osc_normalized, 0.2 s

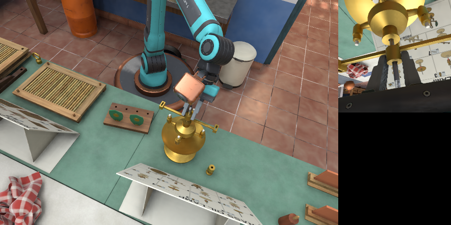R 632 351 253, 56 -9 -82, 15 99 0, 23. Camera 1095 395 890, -56 -14 -81, -34 94 8

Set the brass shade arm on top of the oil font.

[-0.002, 0.000, -0.059, 0.000, 0.000, 0.000, 0.99]
